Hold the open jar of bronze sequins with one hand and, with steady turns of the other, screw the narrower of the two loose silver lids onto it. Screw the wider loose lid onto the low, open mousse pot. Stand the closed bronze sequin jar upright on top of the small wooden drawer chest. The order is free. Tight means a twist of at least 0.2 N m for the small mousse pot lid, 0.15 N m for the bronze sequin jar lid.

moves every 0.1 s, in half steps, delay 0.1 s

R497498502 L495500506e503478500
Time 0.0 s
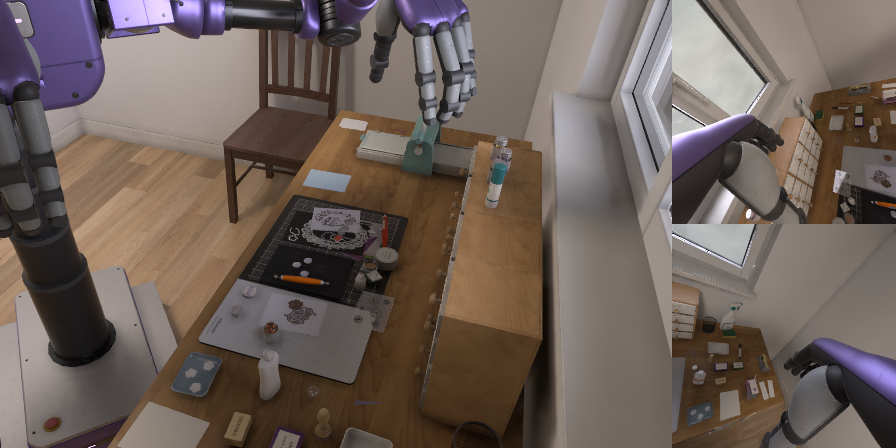C537 R407600404500600500549500413168t526482716i537682718m507683719r478684713l451681680e282545381 L540605497500600500449500586168t526519716i537318718m507317719r478316713l451319680e503608619

Le504470499
Li502500500m501500500r500518502l500504502
Li503500500m502500500r501572489l503539511
Li504500500m503500500r503601448l510593492
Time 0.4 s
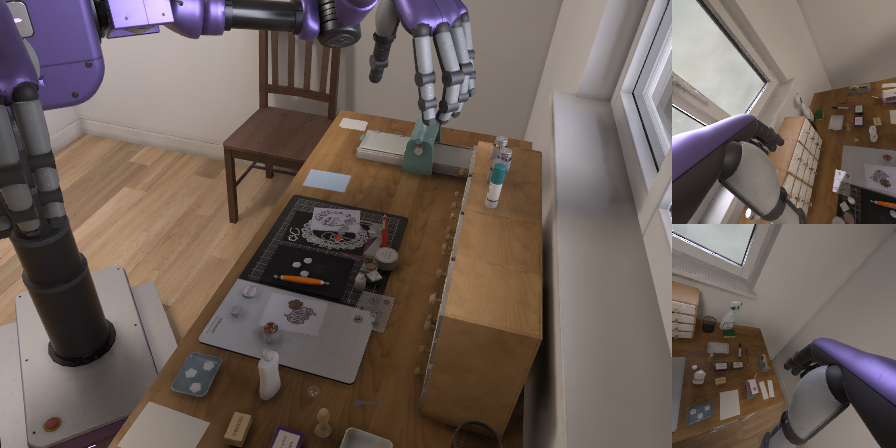C537 R407601404500600500549500413168t526482716i537682718m507683719r478684713l451681680e282545381 L539605496500600501450499587168t526518716i538318718m508317719r478331714l451324683e503608618

Lm503500500r504582408l512603442
Lr504535428l508560421
Ll502513443
Ll501499481
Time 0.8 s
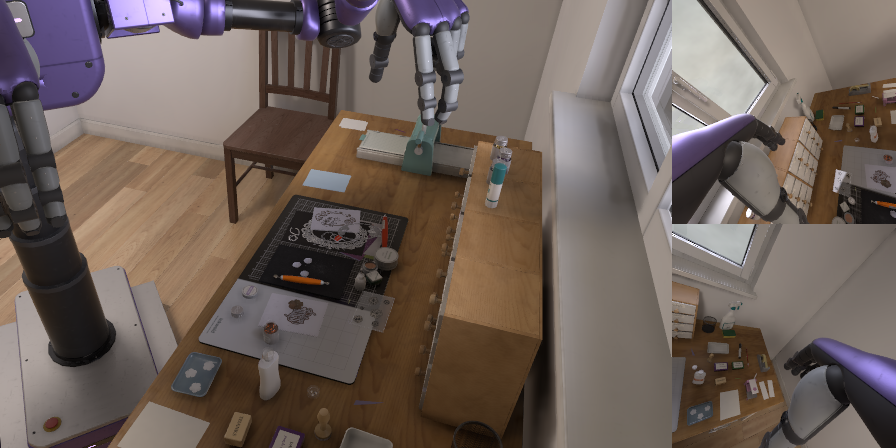C537 R407600404500600500549500413168t526482716i537682718m507683719r478684713l451681680e282545381 L540605497500600500450500586168t526519716i541318718m511317719r482431624l463434618e503609618

L495500503r500500496l501500496
Ri499500500m500497500 Lr500500496l501500497
Ri496500500m500466497r500482502l500496502 Lr500500496
Ri493500499m501423474r501428488l503461511 Lr500499497l501499497
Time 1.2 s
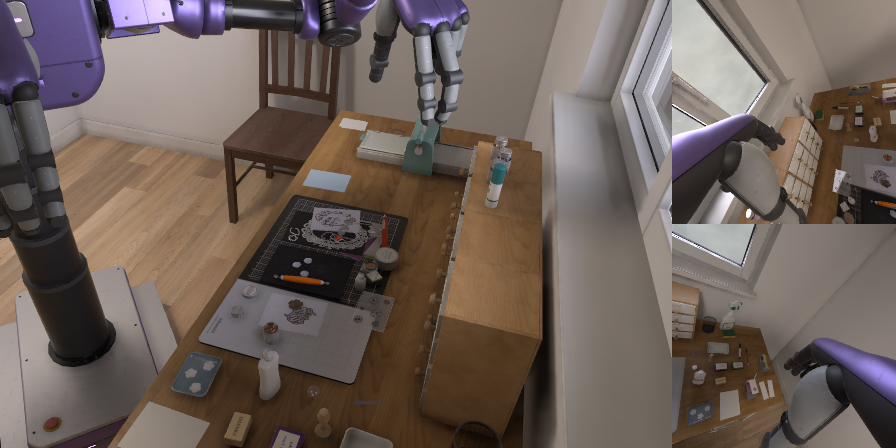C537 R407600404500600500549500413168t526482716i536682718m507679719r478683713l451680680e282545381 L540605496500600500450499586168t526519716i541318718m511317719r483431619l463433607e503608618

Ri492500499m503409433r503399448l510407492 Ll500499498
Ri494501499m503438427r504419408l513398442 Lr500499498l500499498
Rm503477452r504465429l508440421
Ri499500500m501495482l502487442
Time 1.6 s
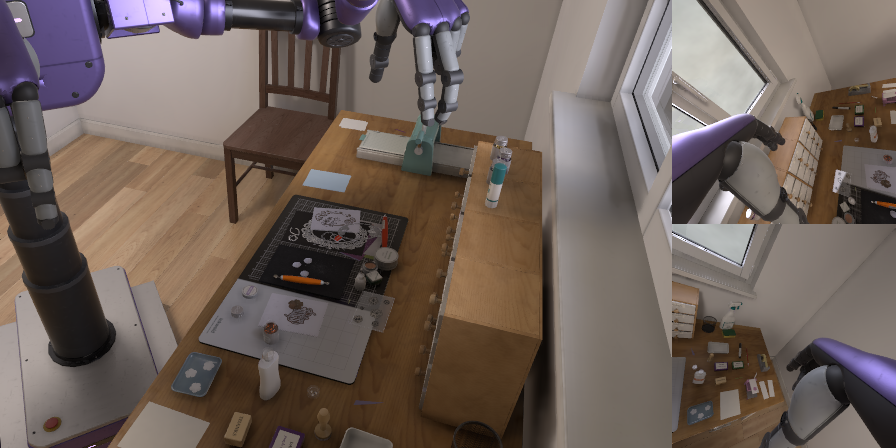C537 R407600404500600500549500413122t526481716i527683717m510577641r482570627l463565629e282545381 L540605496500600500450500586168t526519716i541318718m511317719r483430616l463432605e503608618

Rm500499490l500501480
Rm500500492r500500496l501500496
Rm500500495r500500496l501500497
R500500503t500505501i500488502r500502494l500502496 L493502505t500495501i500508501m500505500
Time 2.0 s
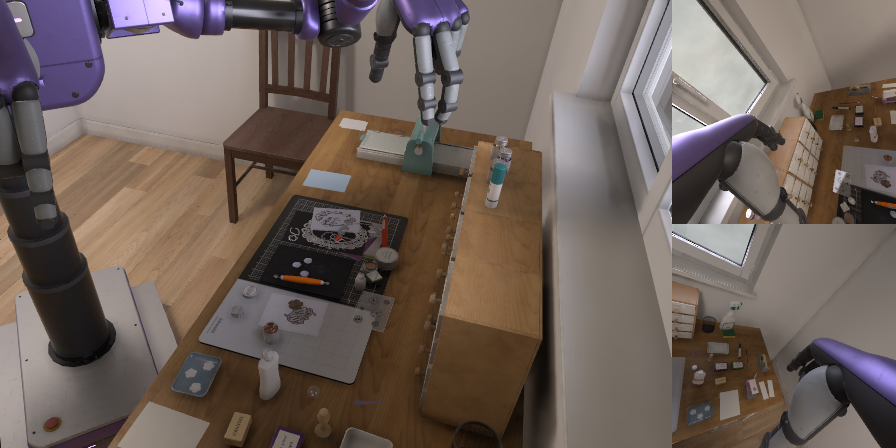C537 R407600404500600500549500413122t526481716i526683717m511576631r483569621l463567609e282545381 L540605496500600500450500586168t526519716i541318718m511317719r483430616l463432604e503608618

R500506503500502497500t500512501i500481502e497510495 L490508502499498498500t500488502i500515501m500512500
R500514503501502494500t500512501i500484501e489502495 L482516498499496498500t500488501i500513500m500512500
R501526502501504492500t500513500i500488500r500500499e484504492 L468530493500492500500t500488500i500511500m500512500
R500538500502508489500t500513500i500488500e487522485 L458540488500488500500t500490500i500512500m500512500
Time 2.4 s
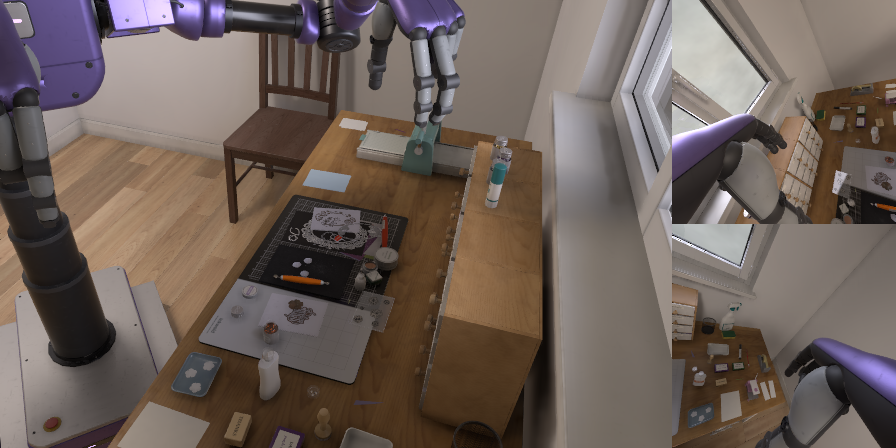C537 R408603404502600500548499412099t527494718i527663719m511576630r483571616l463569605e281544381 L538608496500600499447501585148t526506718i541334719m511329719r483430616l463432604e503611618

R502552499504510485500t500513500i500487500 L445556485500484500500t500489500i500512500m500512500
R503564498505510482500t500513500i500488500 L437566480503480500500t500488500i500511500m500512500
R504568495505512482500t500512500i500495500 L433570478503480500500t500489500i500511500m500512500
R503570498506512481500t500503500i500497500l501500499 L432572479503480500500t500490500i500505500m500511500
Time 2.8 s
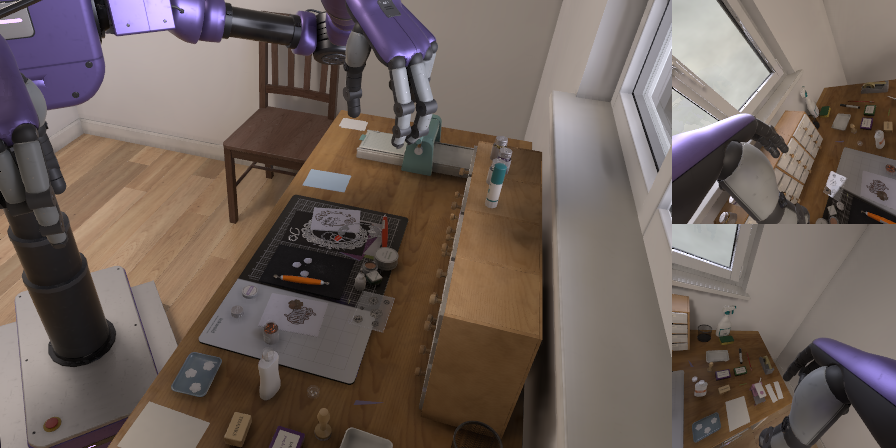C537 R410617403516599503539496408071t527514718i527646719m511576630r483570616l463569605e277552376 L525623490501600499433501574113t526489718i541351719m511348719r483430616l463432604e501621617

R503570498506512481500t500511500i500486499m500500496r500501496l501500496 L431574482501480502500t500497500i500504500m500505500
R504572499505512482500t500501500i500498500m501500500r500500499l501500500 L435574484502478503500t500497500m500503500
R503572498505512482500t500513500i500491500m500500498r500500498l500500498 L437572483501478504500t500497500
R504572499506512481500t500499500i500507500m500500502r500500502l500500502 L437570480500480503500t500501500m501500500
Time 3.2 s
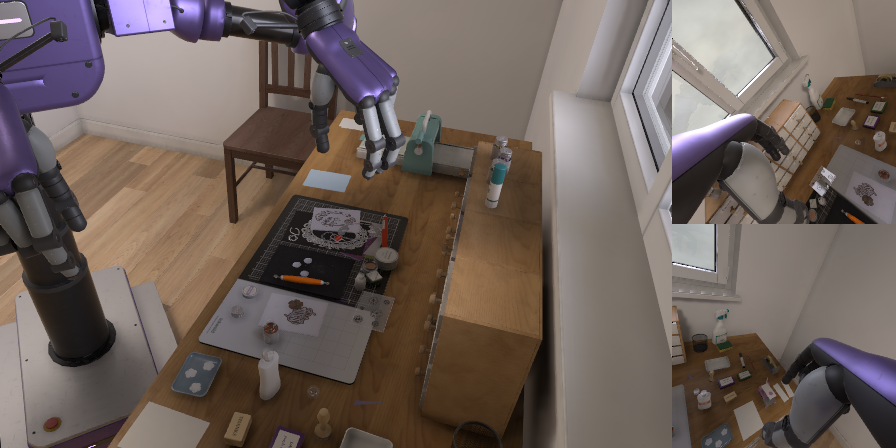C537 R412631403529596505531496405062t527519718i527640719m511576629r483570614l463569603e275561372 L513637486501600500421501561104t527484718i541355719m511354719r483430616l463432604e501620617

R503572498505512482500 L435570480500480503500t500495500i500503500m500503500r500499498l500500498
R504572499505512482500 L435570480500480503500t499500500i501500500m500501500r500499500l501500500e509554418
R504572499505512482500 L433572478500480503500t500494500i500503500m500503500r500499498l501500499e511536421
R504572499506512481500 L433572478500478503500t500500499i500499500m500499500r500500501l500500501e511528414
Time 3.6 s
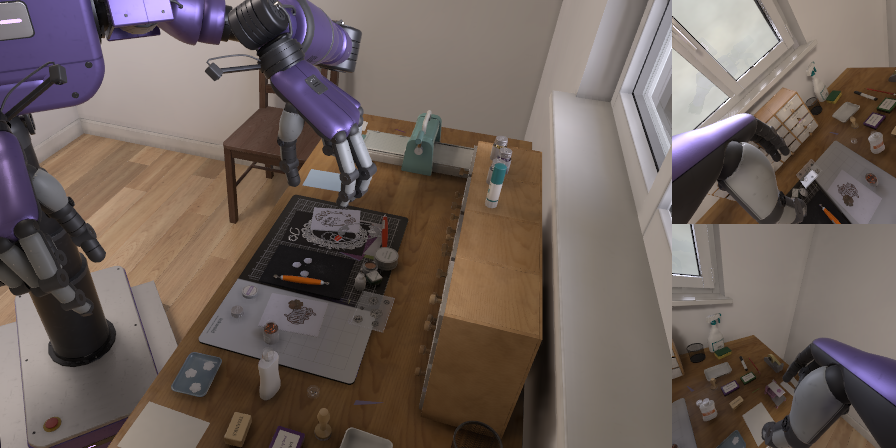C537 R414647402543590506522496403065t527519718i527644719m511576630r483571616l463569604e273575369 L499653480502600499411502546099t526482718i541356719m511356719r483430615l463432604e503623608

R503572498506512481500 L433572478501478504500t500500499e508530411
R503570498505512482500 L436572479502480506500t500502500i500498500l500500501e506530411
R504558499502510486500 L448560485502486506500e501526426
R504544502502508489500 L459546490501490504500e503508442
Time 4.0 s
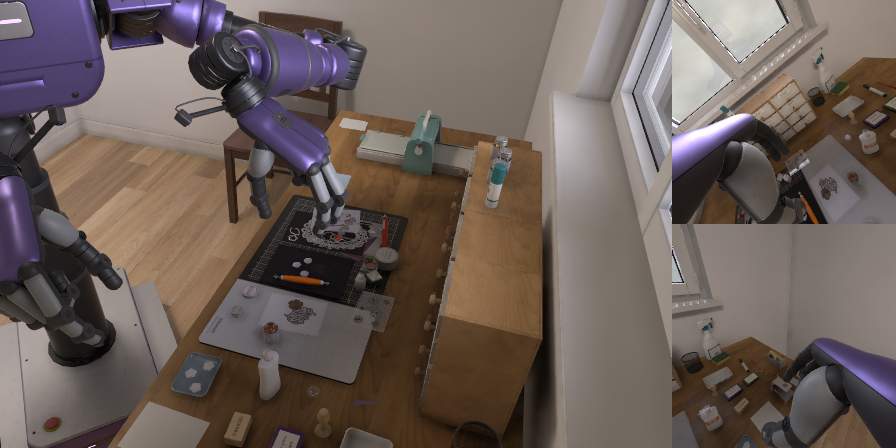C537 R416664401556583505512498401065t527519718i527645719m511576630r483571616l463569604e271595367 L485670474502600499404502528100t526481717i541355719m511355719r483430616l462432604e506628589

R501536502503508490500 L464538491501490504500e508484445
R501536502503508490500 L463538489501490504500e510470441
R502538499503508490500 L463538489502490503500e511466439
R503540500503506490500 L464538491502490503500e508468435
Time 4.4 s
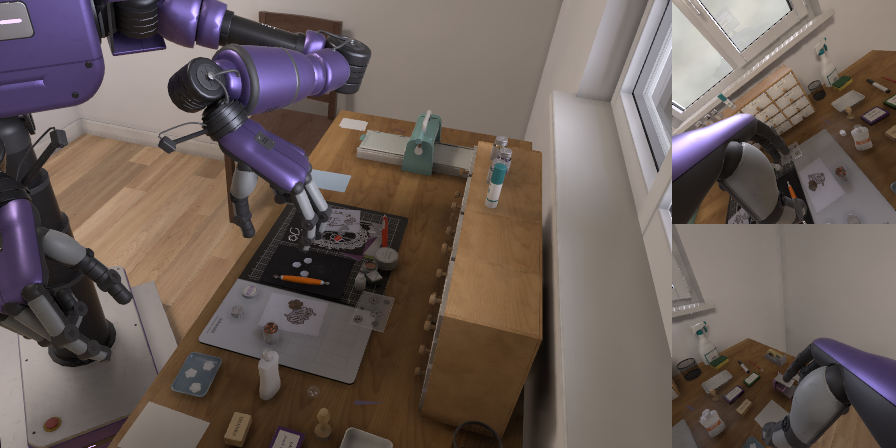C537 R418672400563578504506500400065t527519718i527645719m511576630r483571616l463569604e271604368 L477679471502600499402502519100t526481718i541355719m511355719r483430616l462432604e509622579

R501538502502506489500 L464538491501490504500e504466433
R501544502502508489500 L460542489502488506500e501468426
R503550500504510488500 L455548485502484503500e500468410
R504552499504508488500 L455548485502484503500e494478409
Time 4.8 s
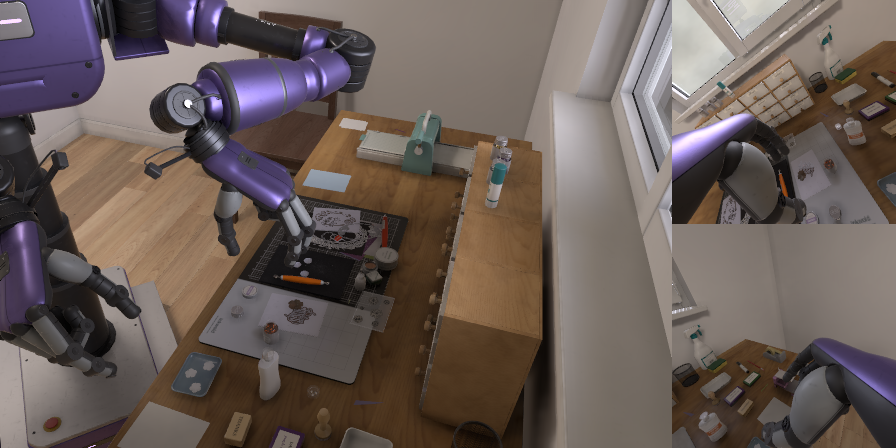C537 R419680400568573502501501400065t527519718i527645719m511576630r483571616l463569604e270611369 L470687468501600498400501509100t526481718i541355719m511355719r483430616l462432604e510616569

R503542500502506489500e497536507 L460540489502488503500e490486424
R501524502501506492500e502508503 L475522496502494503500e492490450
L490506500
hold
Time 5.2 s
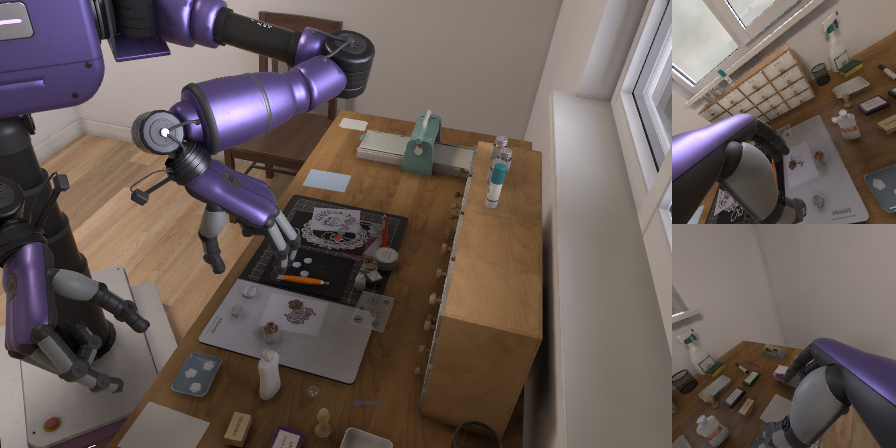C537 R420688399574567500497503400065t527519718i527645719m511576630r483571616l463569604e270619370 L463695465501600499400501501100t526481718i541355719m511355719r483430616l462432604e509613553

hold
hold
R498498501
L498498504
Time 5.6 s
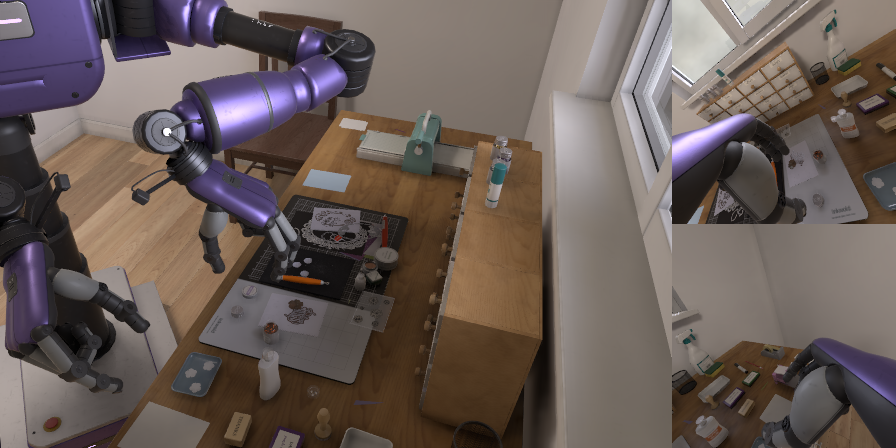C537 R420688399573568500497504400065t527519718i527645719m511576630r483571616l463569604e271618370 L463695465500600499400500502100t526481718i541355719m511355719r483430616l462432604e509612554

R498496504 L496498505
hold
R498498504
hold
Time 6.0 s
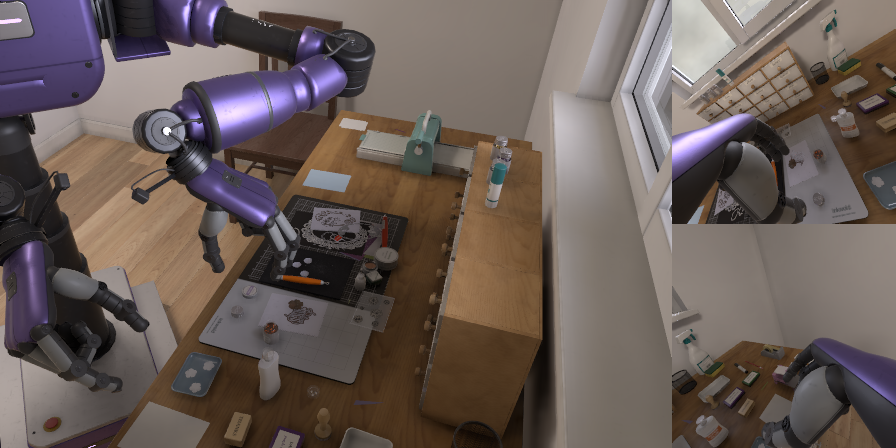C537 R420688400573568500497504400065t527519718i527645719m511576630r483571616l463569604e271618370 L463695466500600499400500502100t526481718i541355719m511355719r483430616l462432604e509612554

hold
R500500503t500506500i500494500 L497500502t500494500i500505500m500505500e497496485
R500502503t500513500i500487500 L497502502t500487500i500512500m500512500e497490482
R500504503t500512500e502498499 L496506501t500488500i500512500m500512500e496488481
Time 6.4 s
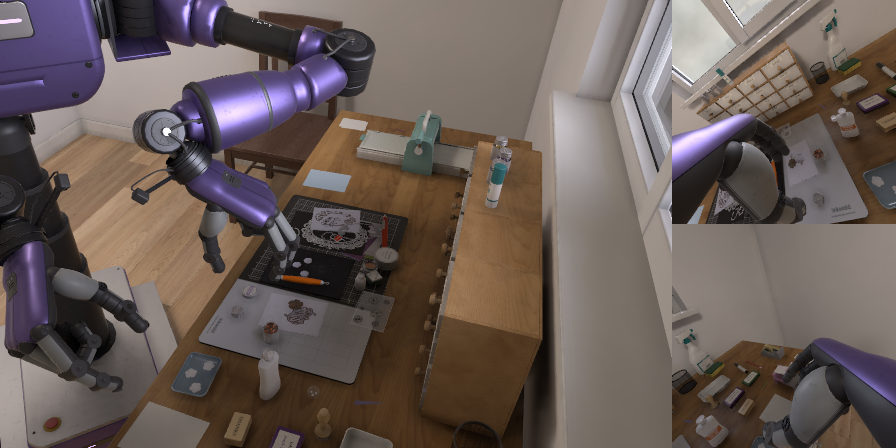C537 R420688400573568500497504400055t527525718i527638719m511576630r483571616l463569604e271618370 L463695466500600499400500501088t526475718i541361720m511361719r483430616l462432604e509611553

R501508504t500510500i500489500e504494499 L493510500t500490500i500512500m500512500e497490478
R502510503t500509500i500489500e506492501 L491514501t500491500i500512500m500512500e496492473
R502512503t500509500e506492501 L490518500t500491500i500512500m500512500e496494473
R502512503t500503500i500497500e507492500 L489520498t500491500i500513500m500512500e493496473
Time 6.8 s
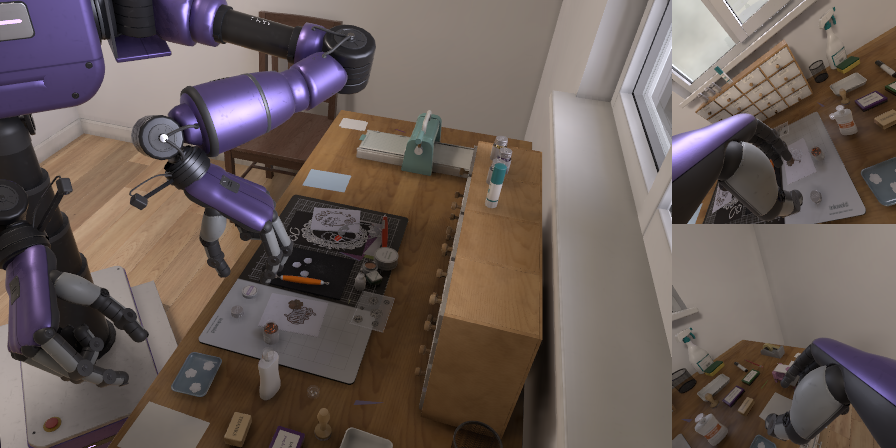C537 R420690400573568500497503400037t527537718i527625719m511576630r483571616l463569604e272617370 L462698466500600499400500501062t526464718i541376720m511375719r483430616l462432604e509609551

R501514504i499501500e508492501 L490520500t500490500i500506500m500511500e493498473
R502514506t500506499i500494499m500500499r500500498l501500499e510492500 L490520502t500490500i500506500m500505500e491504477
R502514503t499503500i499498500m500500501r500499500l501500500e511490502 L488518501t500499499m500501499
R502514503t500507499i500496500m500500499r500500499l500500499e511490502 L488522501t500491497i499508498m500506498r500500496l501499497
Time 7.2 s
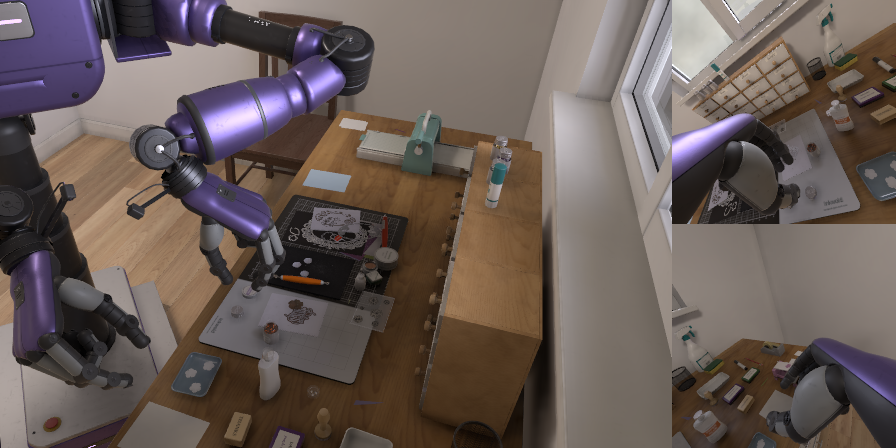C537 R421694400574568500497504400030t527542717i527621719m511576629r483571615l463569604e274615371 L460703465500600499400500501039t527452718i541386720m511387719r483430616l462432604e509608548

R501514502t500499501i500501501m500500501r500500501l500500501e508494501 L490520500t500499500i500501500m500501500r499500500l501500500
R501514504t500498500e511492502 L490520500t500490499i500504499m500504499r500500498l501500498
R502514506e511492502 L488522501t501482496i499508498m500507497r500500495l500499496
R502512506e511494502 L488522501500498500500t500502500i500499500m500499500r500500501l500500501
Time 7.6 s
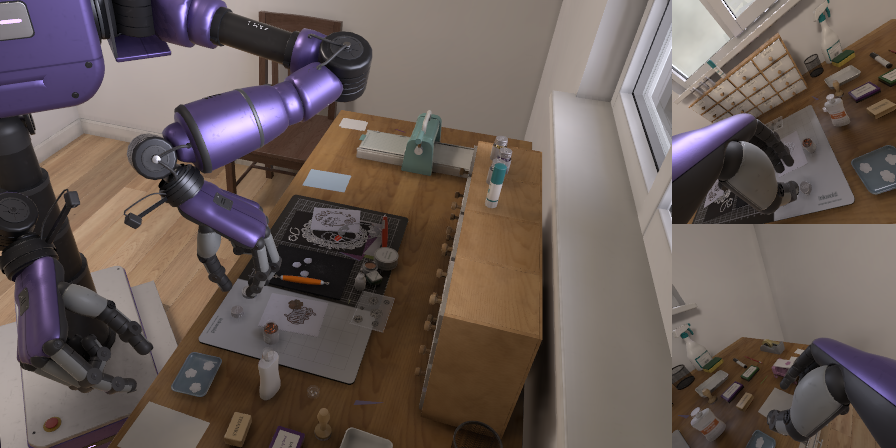C537 R422698401574568500497504400031t526542717i527622720m511576630r483570616l463569604e278612372 L457709464500600500400500502021t527440715i541394718m511393717r483430612l463431601e508612545

R501510502e508494501 L488520501t499508502i501494501m500495502
R500508500e506494501 L490518500i501493502
R500506503e506494501 L490516500
Re503500500 L491514501t500501501
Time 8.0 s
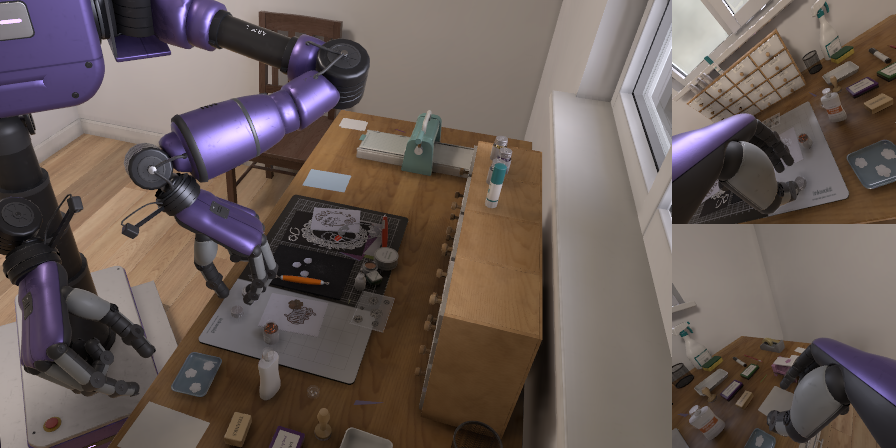C537 R422700401573568500497504400031t526542717i527622720m511576630r483570616l463569604e280610372 L455713464500600500400500501034t526448717i541388720m511388719r483430615l462431604e506615542

L494510502
R500498503
hold
L498498501
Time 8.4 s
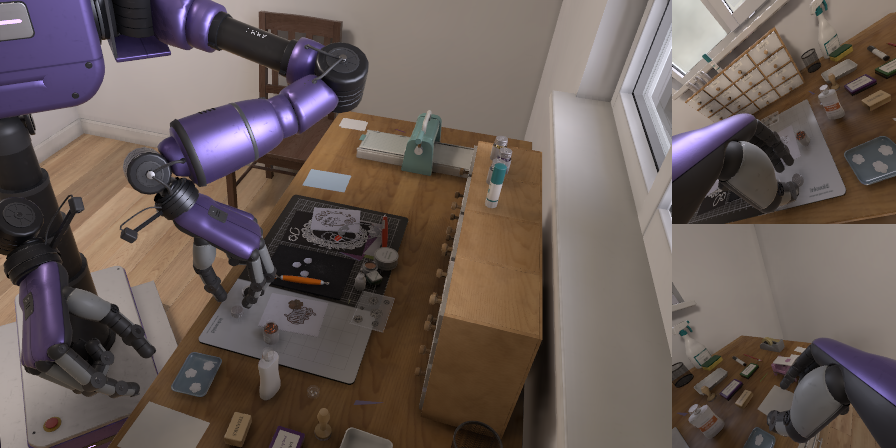C537 R422700401573568500497504400031t526542717i527622720m511576630r483570616l463569604e280610372 L455715464500600500400500501034t526448718i541388720m511388719r483430615l462431604e506616542

hold
hold
hold
L498500501
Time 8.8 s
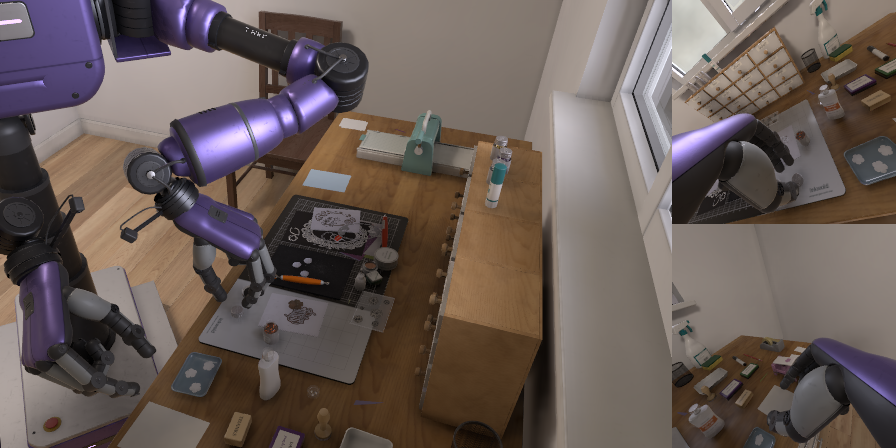C537 R422700401573568500497504400031t526542717i527622720m511576630r483570616l463569604e280610372 L455715464500600500400500501034t526448718i541388720m511388719r483430615l462431604e506616542

L498502501
L498506501
L498508501
L500510503
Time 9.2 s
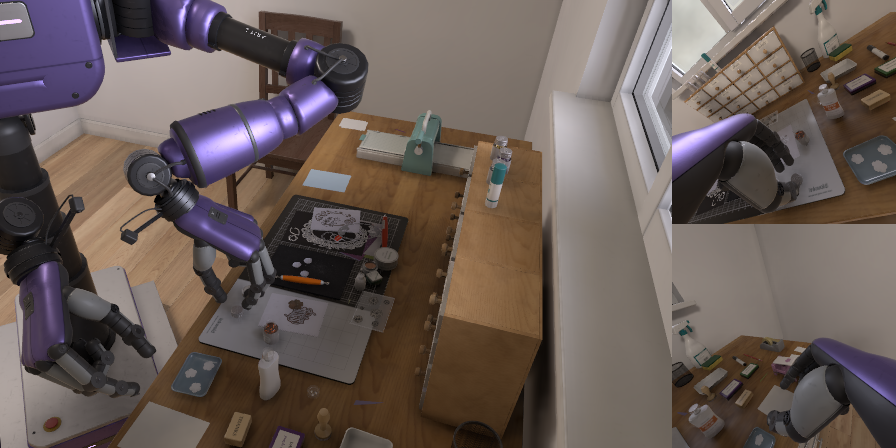C537 R422700401573568500497504400031t526542717i527622720m511576630r483570616l463569604e280610372 L455716464500600500400500501034t526448718i541388720m511388719r483430615l462431604e506617541

L500510503
L497508502
L497508502
L498510501
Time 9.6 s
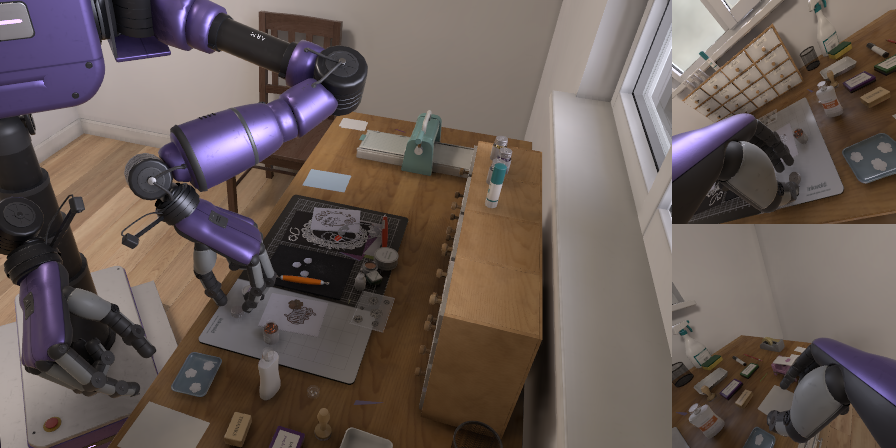C537 R422700401573568500497504400031t526542717i527622720m511576630r483570616l463569604e280610372 L454718464500600500400500501034t526448718i541388720m511388719r483430615l462431604e506618542

L498510501
L500508503
L500508503
L498508501
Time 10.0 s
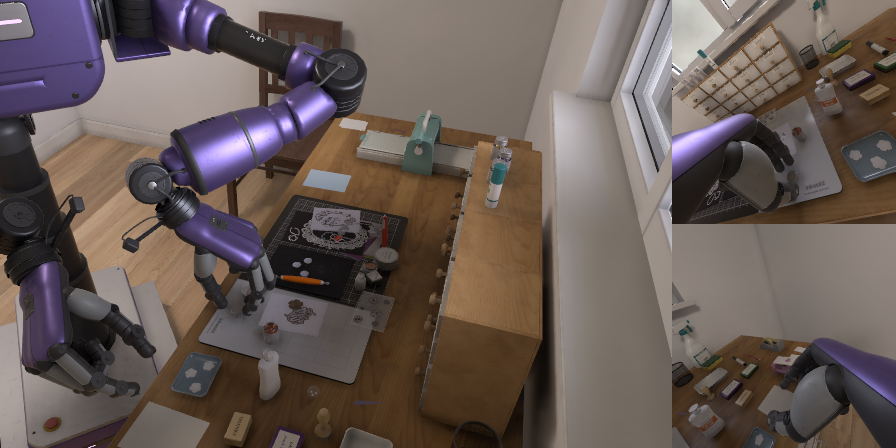C537 R422700401573568500497504400031t526542717i527622720m511576630r483570616l463569604e280610372 L455721464500600500400500501034t526448718i541388720m511388719r483430615l462431604e505619541

L498508501
L498506501
L500506503
L500508503
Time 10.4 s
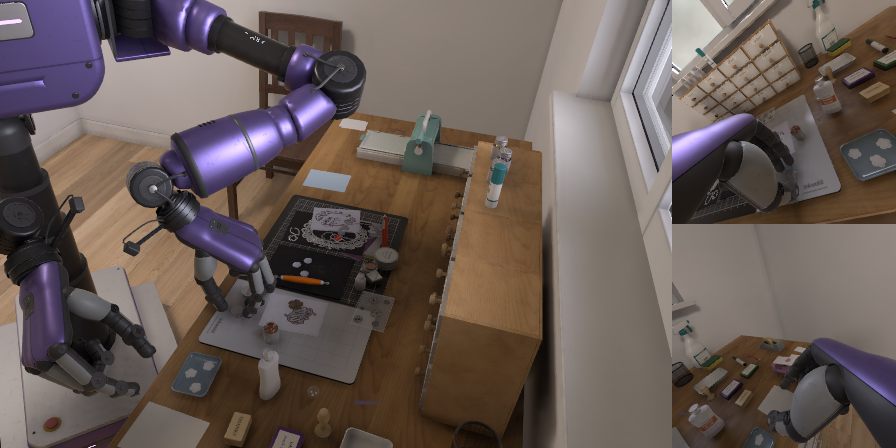C537 R422700401573568500497504400031t526542717i527622720m511576630r483570616l463569604e280610372 L454723463500600500400500501034t526448718i541388720m511388719r483430615l462431604e505620541

L498508501
L497508502
L498506504e496498488
R498498501 L500498503e497502492
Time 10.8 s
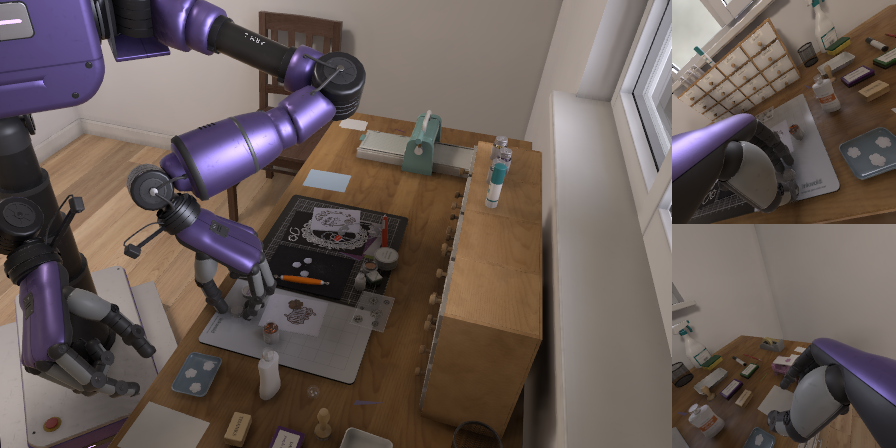C537 R422700401573568500497504400031t526542717i527622720m511576630r483570616l463569604e280610372 L454724463500600499400500501033t526448718i541388720m511388719r483430615l462431604e505620541

hold
hold
hold
hold
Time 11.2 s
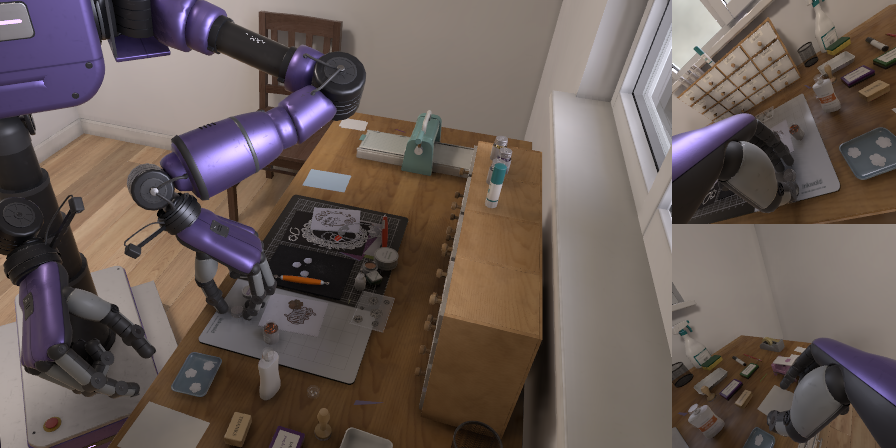C537 R422700401573568500497504400031t526542717i527622720m511576630r483570616l463569604e280610372 L454724463500600500400500501034t526448718i541388720m511388719r483430615l462431604e505621542

hold
Lt500494500i500506500m500504500
L498500504
Lt500494500i500506500m500504501
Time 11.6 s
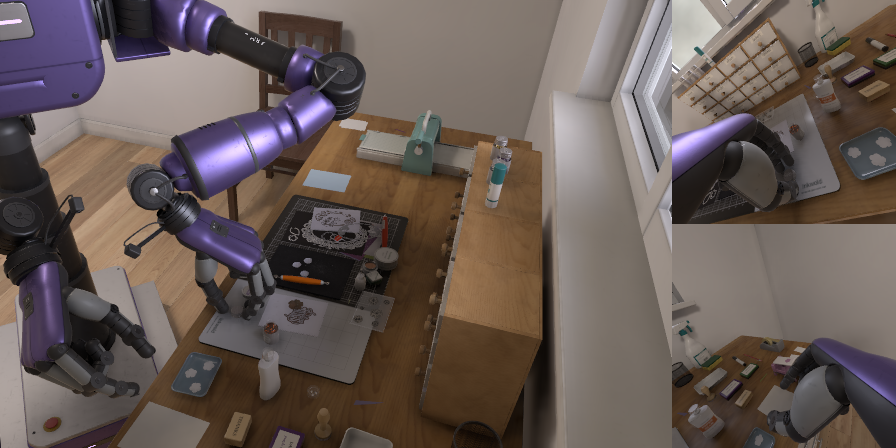C537 R422700401573568500497504400031t526542717i527622720m511576630r483570616l463569604e280610372 L454724463500600500400500501028t526445718i541391720m511390719r483430615l462431604e505621541

Lt500495500i500506500m500504501
Lt500495500i500506500m500505500
Lt500498499i500503499m500506499
Lt500500499i500501499m500506499
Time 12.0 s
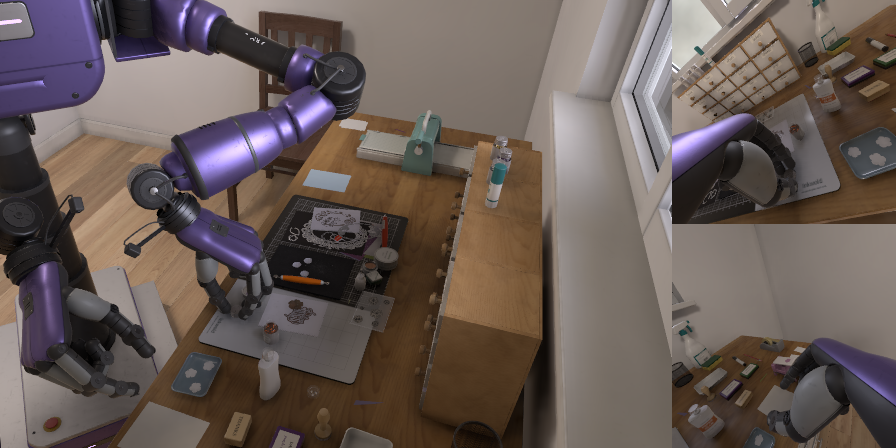C537 R422700401573568500497504400031t526542717i527622720m511576630r483570616l463569604e280610372 L454724464500600499400500501019t526441718i542397720m511395720r483430615l462431604e505621542

Lt500495499i499503499m500501499r500500499l501500499
L498500501r500499497l501500497
Lr500499496l501499496
Lr500499496
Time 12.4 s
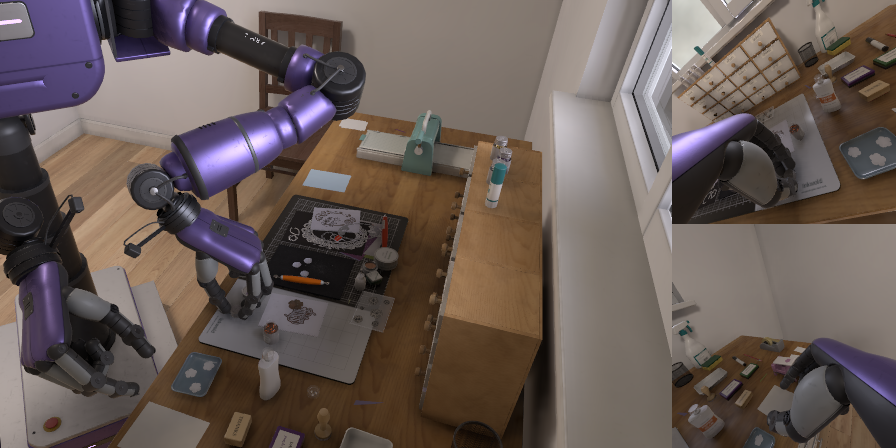C537 R422700401573568500497504400031t526542717i527622720m511576630r483570616l463569604e280610372 L454724464500600500400500501018t526441718i541398720m511396719r483429612l463431601e505621542

hold
hold
L500496503
L500492503
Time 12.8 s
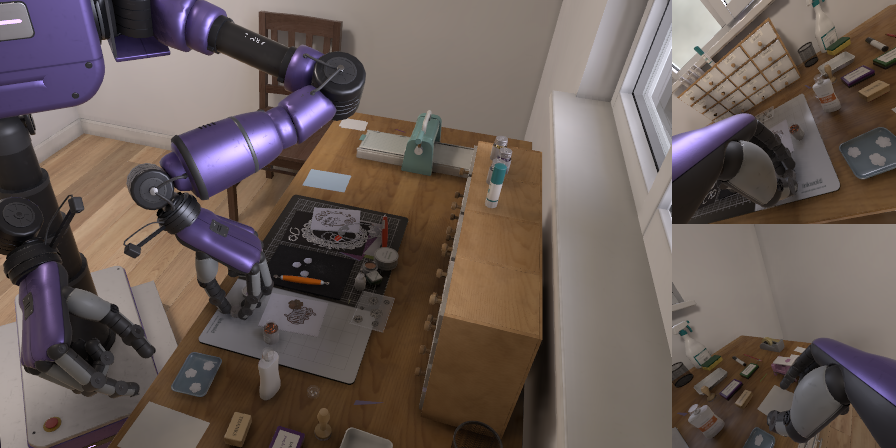C537 R422700401573568500497504400031t526542717i527622720m511576630r483570616l463569604e280610372 L454724464500600500400500501018t526441718i541398720m511396719r483429611l463430600e505621542

L500482500
L502474496500498500500
L509460491500492500500
R500498503 L515450487502486499500
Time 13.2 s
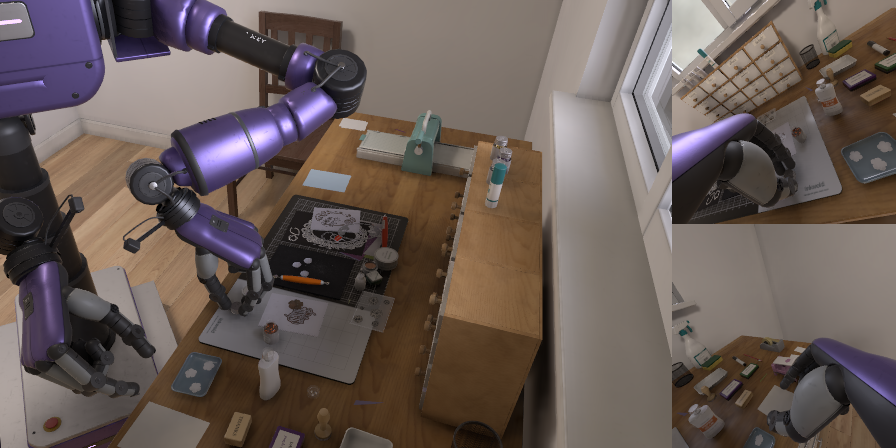C537 R422700401573568500497504400031t526542717i527622720m511576630r483570616l463569604e280610372 L455720463500600499400500499018t526441718i541398720m511396719r483429611l463430600e505620542

R504498509 L522444479502480499500e498466470
R512500516 L528440473500476500500e497440458
R523502526 L533440470502472499500e497424451
R531502534 L534442469503468500500e492422447
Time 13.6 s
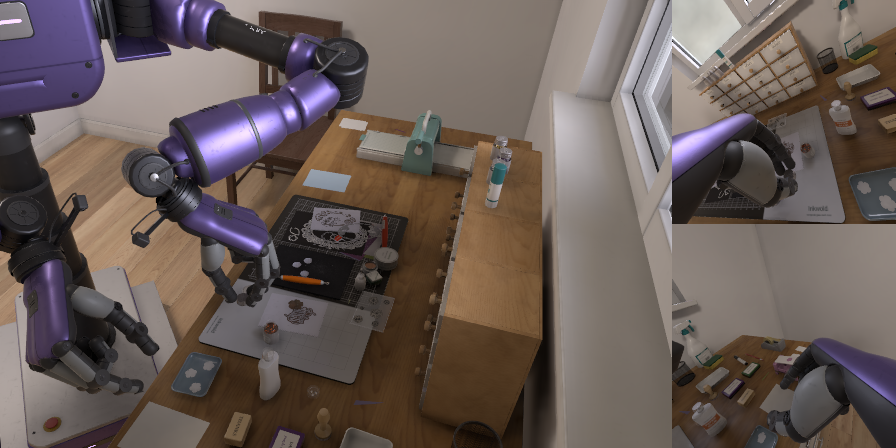C537 R424700403573568500497504400031t526542717i527622720m511576630r483570616l463569605e282610373 L461708458500600499402500483018t526441718i541398720m511396719r483429611l463430600e506612538

R544502545 L536450467503468500500e488424448
R552504554 L534456469502468499500e483430448
R557502560 L534466471502468499500e482440449
R558502562 L529476472502470499500e479450449
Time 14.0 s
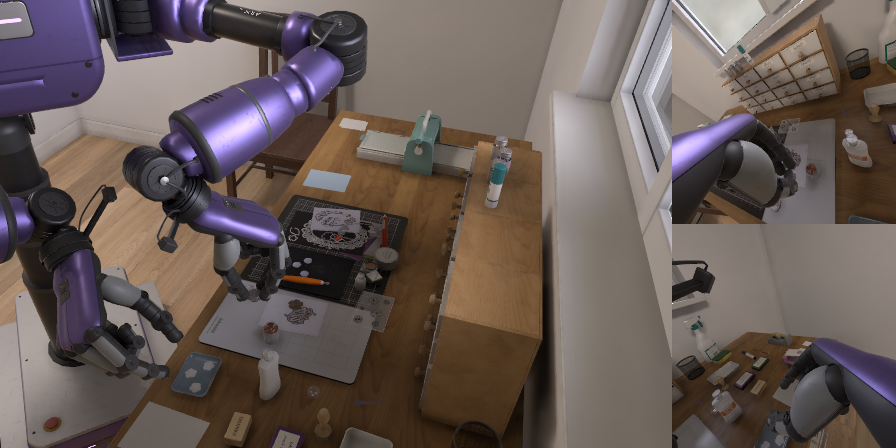C537 R435701415573568500497504400031t526541717i527622720m511576630r483570616l463569605e296614381 L470697451500600499411500455018t526441718i541398720m511396719r483429610l463430600e504592528

R556506563e557538543 L527486476502472499500e478464454
R561500562e542562546 L526488477499476498500e479468456
R556506563e536572548 L517498486500480500500e481480462
R556506559e542552549 L512500489499486498500e483490465
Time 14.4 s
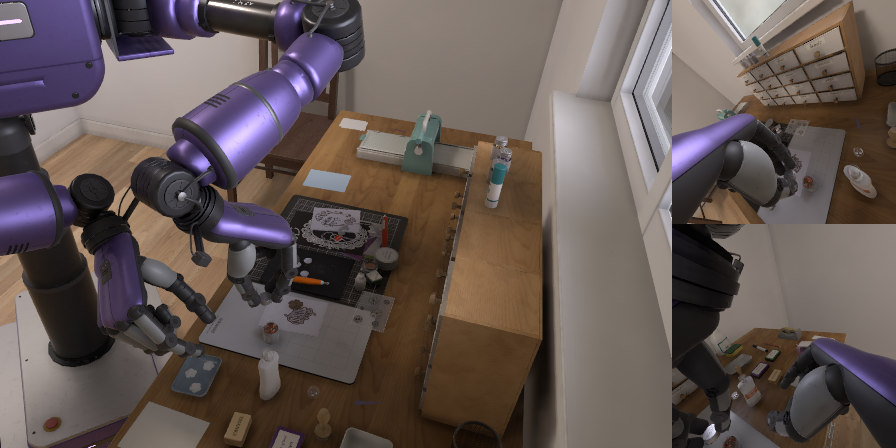C537 R448703429572569500496504400031t526541717i527622720m511576630r483570616l463569605e308625392 L475696446500600500421500438018t526441718i541398720m511396719r483429610l463430600e502584522

R554510555 L507500495499492498500e486502473
R548512552 Le491504480
R538520544e532520539
R531526537e525514536 L498498501e492510486
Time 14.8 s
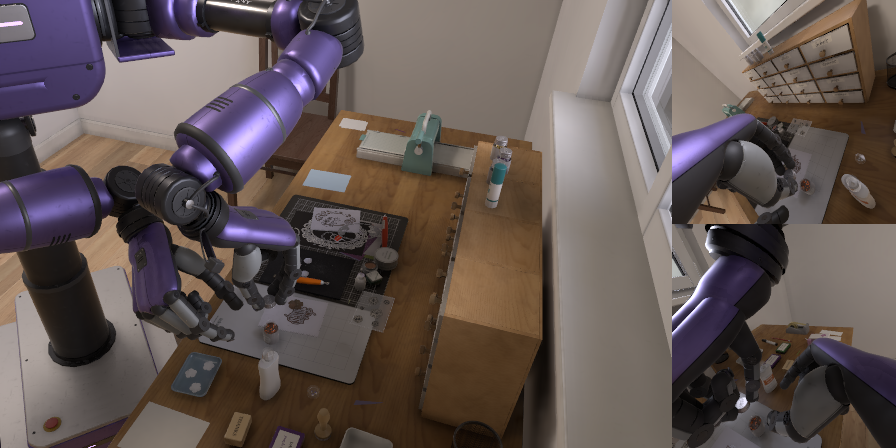C537 R458707440572569500496504400031t526541717i527623720m511576630r483570616l463569605e319630403 L476697446500600500424500435018t526441718i541398720m511396719r483429611l463430600e501582521

R526522526e518510526
R513532522e514514520
R510528515e508512514 L498500501
R508518511e504508509
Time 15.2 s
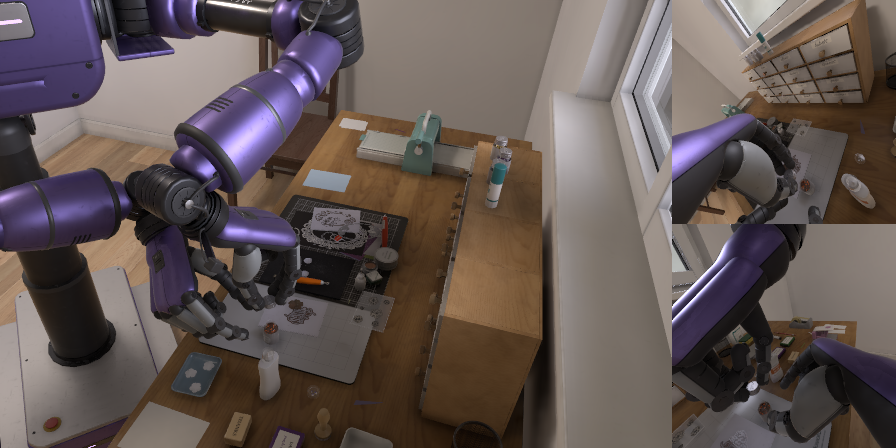C537 R463713444573568500496503400031t526541717i527622720m511576630r483570616l463569605e323632410 L477697445501600500424500436018t526441718i541398720m511396719r483429610l463430600e501582521

R503508508
hold
R498498501
hold
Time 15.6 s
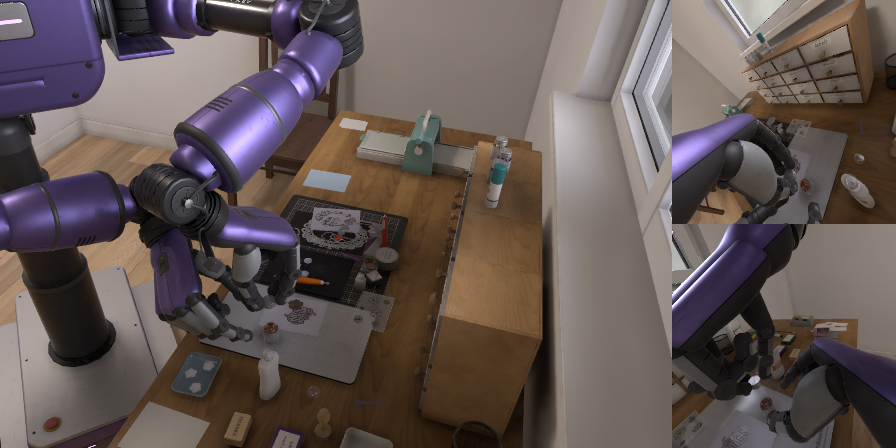C537 R464714445573568500496503400031t526541717i527622720m511576630r483570616l463569605e324632411 L476696445501600500424500436018t526441718i541398720m511396719r483429610l463430600e501582521

hold
R501502502 Le491498480
R506506501 L500502503e488494476
R511510502 L500504503e488494476
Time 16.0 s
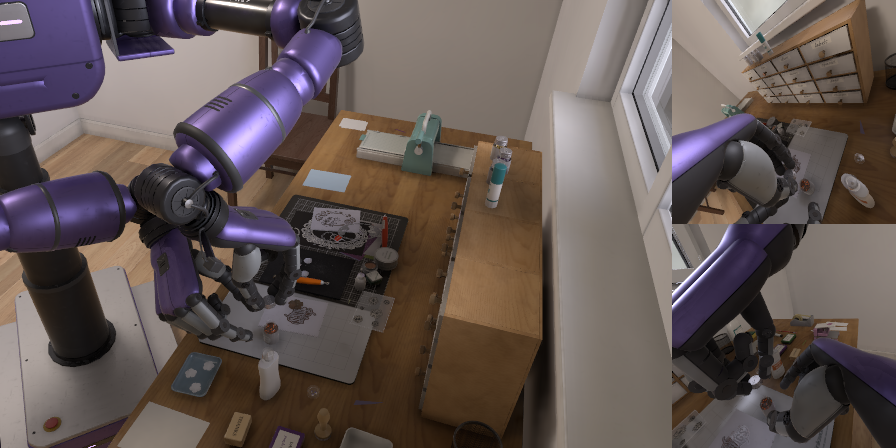C537 R464715445573568500497504400031t526541717i527622720m511576630r483570616l463569605e324632411 L476697445501600500424500436018t526441718i541398720m511396719r483429610l463430600e501581521

R517512503 L498506501e486494476
R521518502e510512515 L500510503e488502476
R521526502e511510519 L501514504
R526516499 L500506500
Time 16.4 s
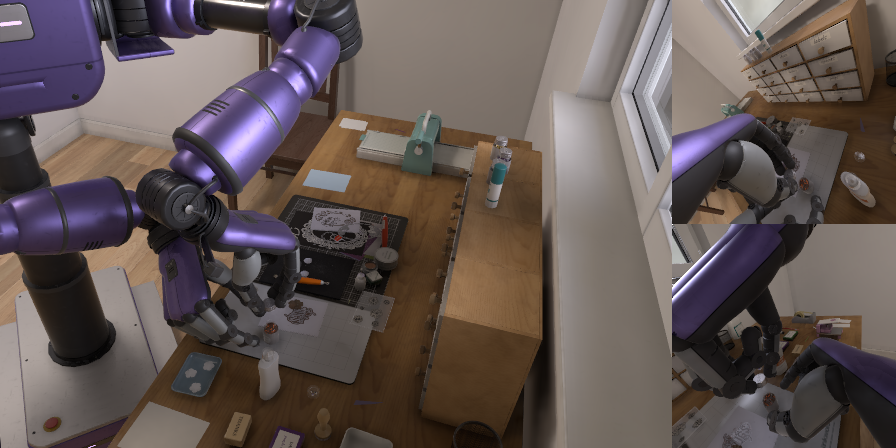C537 R469718445573568500497504400031t526541717i527622720m511576630r483570616l463569605e326634414 L477699445501600500424501436018t526441718i541398720m511396719r483429610l463430600e500579519

R518524505 L496512505
R517518503 L500512503500500500500
R514514500t500504500i499495499 L501512502
R510508503t500505500i499494499 L500512503
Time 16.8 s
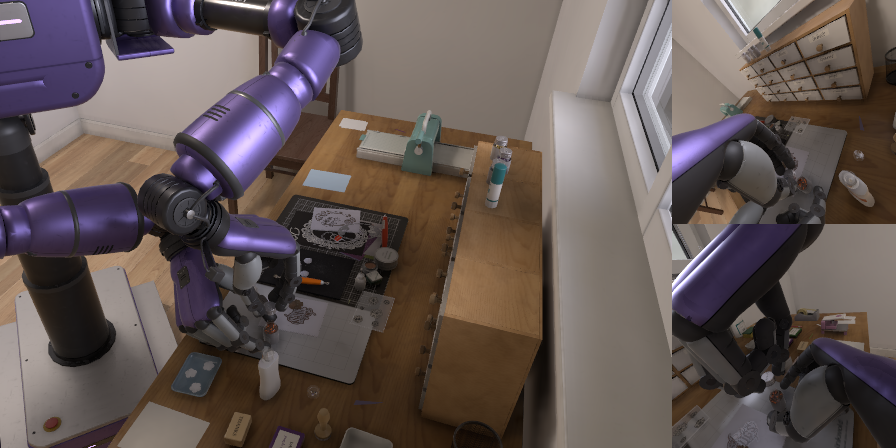C537 R474723445573568500497503400031t526542717i527622720m511576630r483570616l463569605e329635419 L477702445500600500424501436018t526441718i541398720m511396719r483429610l463430600e500580519

R505504504i500495500 L498512504
Rt500503500i500496500 L500512503
Rt500503500i500496500 L500512503
R498500501t500503500i500495500 L500510503
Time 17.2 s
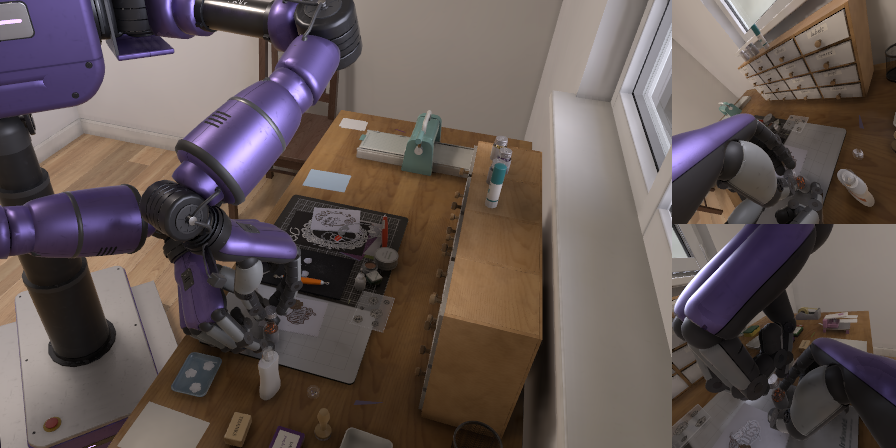C537 R475724446573568500497504400022t527547717i527616719m511576630r483570616l463569605e329636420 L477705446500600500424501435018t526441718i541398720m511396719r483429610l463430600e500583518

Rt500503500i500496500 L497510502
Rt500503500i500495500 L498508501
Rt499504500i500495500m499500500 L500506503
Ri500495500
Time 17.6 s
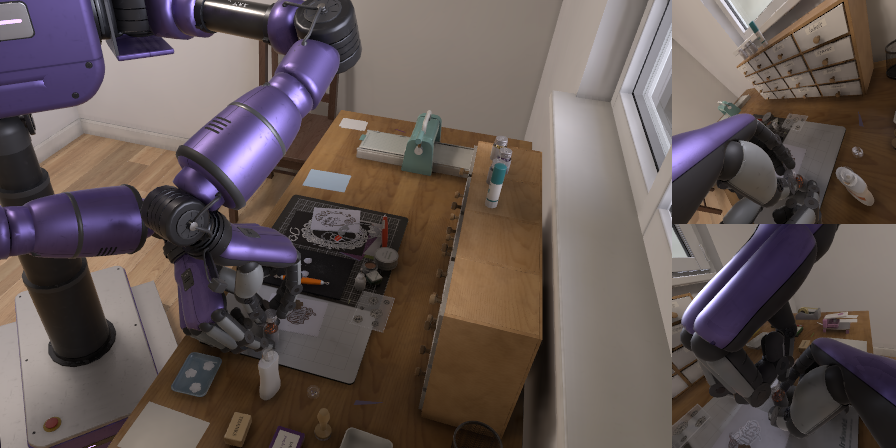C537 R475724446573568500497504400015t527551717i527610720m511576630r483570616l463569605e329636421 L477707446500600500424501435018t526441718i541398720m511396719r483429610l463430600e500584518

Rt499504500i501495500
Rt499499500i500499500
Rt500509498i501490497m500500498r500500497l501500498
Rt501519495i502481494m501499494r500500495l501500495
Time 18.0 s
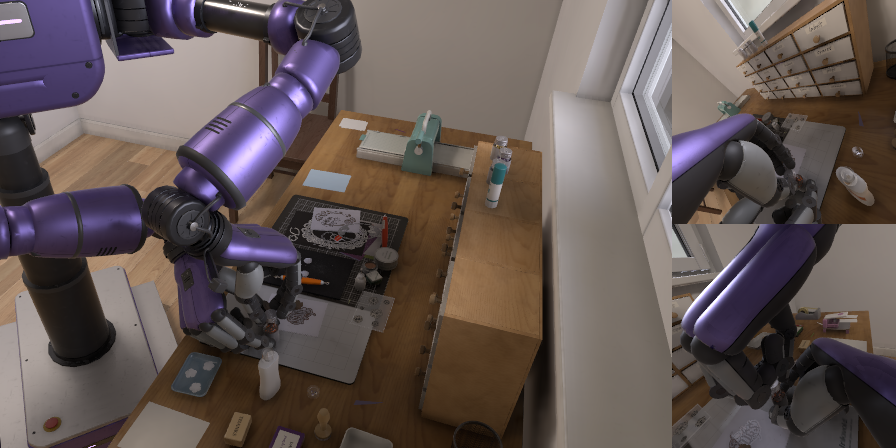C537 R475724446573568500497504400013t527552718i528608720m510576630r483570616l463569604e329636420 L477707446500600500424500436018t526441718i541398720m511396719r483429610l463430600e500584518

Rr500500495 L498500501
Rt501520494i502482494m500500494r500500495l501501496 L498504501
Rt501514496i502487496m500500494r500501495l501501496 L498508501
Rt501513497i502488497m500500494r500501495l501501496 L500512503
